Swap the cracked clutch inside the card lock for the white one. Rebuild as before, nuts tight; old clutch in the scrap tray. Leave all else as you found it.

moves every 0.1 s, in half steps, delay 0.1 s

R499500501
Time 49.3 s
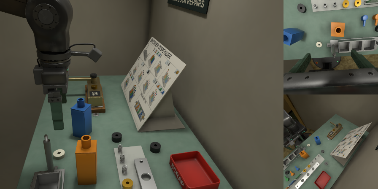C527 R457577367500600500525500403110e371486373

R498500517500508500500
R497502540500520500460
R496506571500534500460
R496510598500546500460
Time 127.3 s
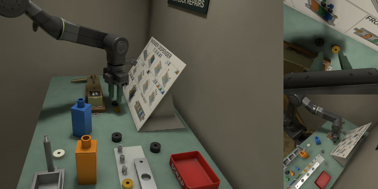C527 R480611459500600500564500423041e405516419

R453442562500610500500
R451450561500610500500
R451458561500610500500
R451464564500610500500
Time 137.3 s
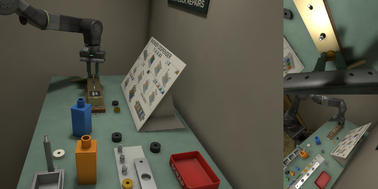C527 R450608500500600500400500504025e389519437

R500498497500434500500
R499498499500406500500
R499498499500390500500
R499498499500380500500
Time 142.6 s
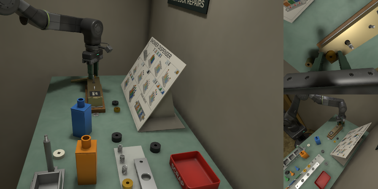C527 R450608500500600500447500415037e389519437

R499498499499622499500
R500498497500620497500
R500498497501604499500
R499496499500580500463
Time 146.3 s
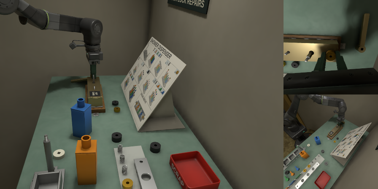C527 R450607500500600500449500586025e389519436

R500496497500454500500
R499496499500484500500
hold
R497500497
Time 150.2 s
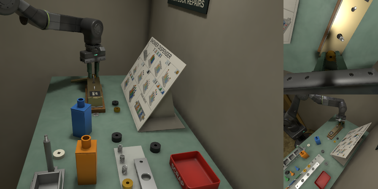C527 R450607500500600500427499432025e389519437

R499498499501440499500
R499498499500412500500
R499498499500396500500
R497498497501388501500
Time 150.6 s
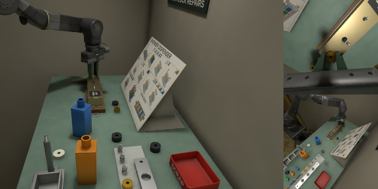C527 R450607500500600500457500409025e389519437

R497498497501386501500
R497498497500386500500
R497498497501386501500
R497498497501386501500
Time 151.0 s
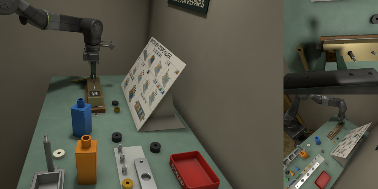C527 R450607500500600500547500412025e389519437

R498498496500386500500
R498498496500386500500
R498498496499386501500
R498498496499386501500
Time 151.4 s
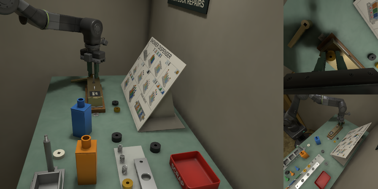C527 R450607500500600500594500466025e389519437

R498498496500386500500
R498498496500386500500
R498498496499386501500
R500498497499386501500
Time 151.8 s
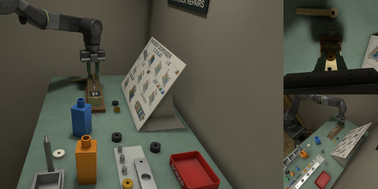C527 R450607500500600500588499547025e389519436

R500498497499386501500
R500498497500386500500
R500498497500386500500
R500498497500386500500
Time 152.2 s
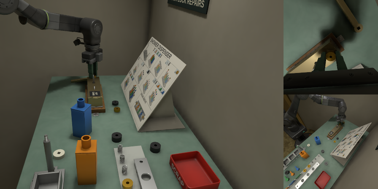C527 R450607500500600500524500597025e389519436

R500498497500388500500
R500498497500402500500
R500498497500424500512
R501498499500456500500
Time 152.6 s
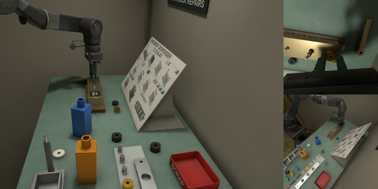C527 R450607500500600500447500585025e389519436

hold
hold
hold
R497496497
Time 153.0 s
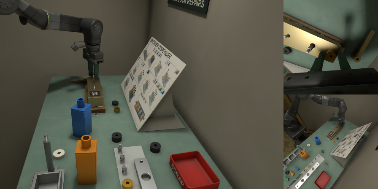C527 R450607500500600500432500573037e389519437

hold
hold
hold
R499498499500528500500
R499498499500560500500
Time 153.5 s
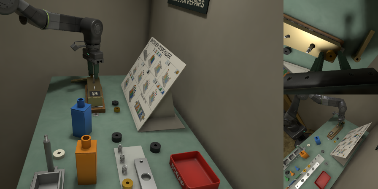C527 R450607500500600500432500573037e389519436

R499498499500588500500
R498498496500604500500
R498498496500612500500
R499498499500614500500
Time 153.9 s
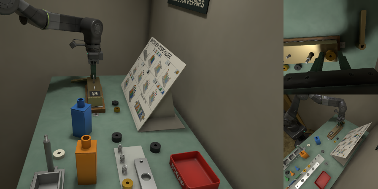C527 R450607500500600500484500599037e389519437

R499498499499614499500
R499498499499614499500
R499498499500614500500
R500498497500614500500
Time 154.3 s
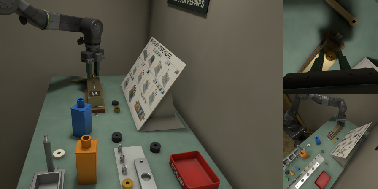C527 R450607500500600500563500578037e389519437

R498498496500614500500
R497498497500614500500
R499498499500614500500
R500498497499614499500
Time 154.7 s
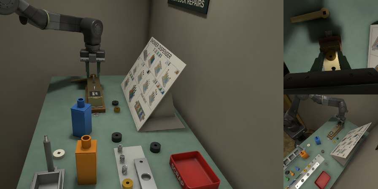C527 R450607500500600500600500505037e389519437

R500498497499614499500
R497498497501614499500
R499498499501614499500
R499496499500614500500
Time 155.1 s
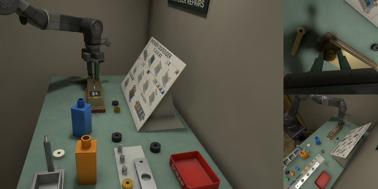C527 R450607500500600500571500429037e389519437

R499498499500614500500
R498498496500614500500
R498498496500614500500
R499498499500612500500
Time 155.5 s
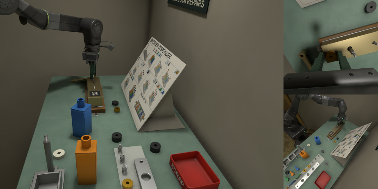C527 R450607500500600500495500400037e389519437

R499498499500596500500
R499498499501576499463
R500498497501544499500
hold
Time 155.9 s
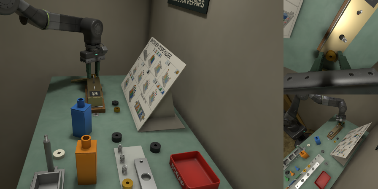C527 R450607500500600500431500427037e389519437

hold
hold
R499498499500500500500
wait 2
R499498499500470500500
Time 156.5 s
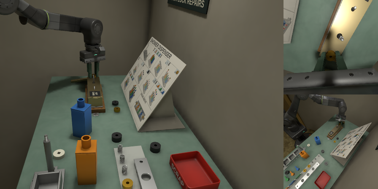C527 R450607500500600500426500432025e389519437

R499498499500436500500
R499498499500408500500
R499498499500390500500
R499498499500382500500
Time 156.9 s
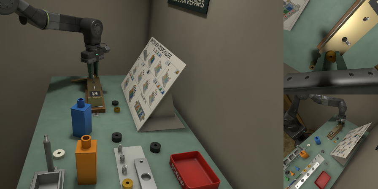C527 R450607500500600500469500405025e389519437

R497498497500380500500
R497498497500380500500
R497498497500380500500
R497498497500380500500
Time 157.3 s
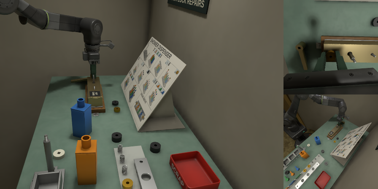C527 R450607500500600500553500415025e389519436

R498498496499380501500
R498498496499380501500
R498498496500380500500
R498498496500380500500
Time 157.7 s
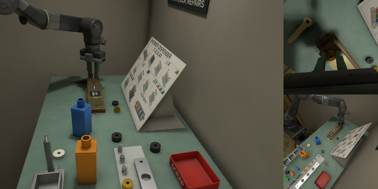C527 R450607500500600500597500477025e389519437

R500498497500382500500
R500498497500382500500
R500498497500380500500
R500498497500380500500
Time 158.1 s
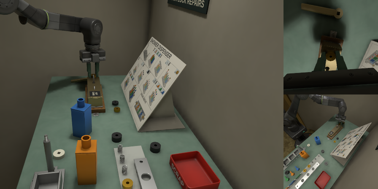C527 R450607500500600500580500559025e389519436

R500498497500380500500
R500498497500380500500
R500498497500382500500
R500498497500398500500
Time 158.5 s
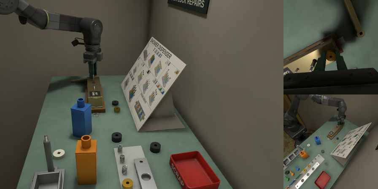C527 R450607500500600500505500600025e389519436

R499496499500420500500
R499494499500454500500
R499492499
R499492499
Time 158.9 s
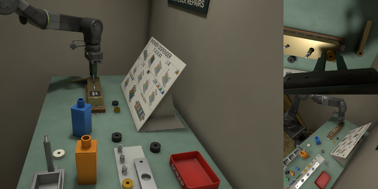C527 R450607500500600500449500586025e389519436

hold
hold
hold
R496478496500506500500
R491460495500518500500
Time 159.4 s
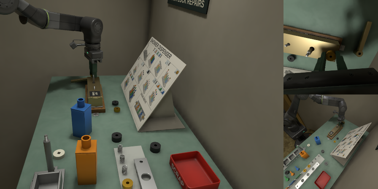C527 R450606500500600500449500586025e389519436

R480464493500548500500
R465484491500578500500
R458500490500594500500
R457510488500598500500
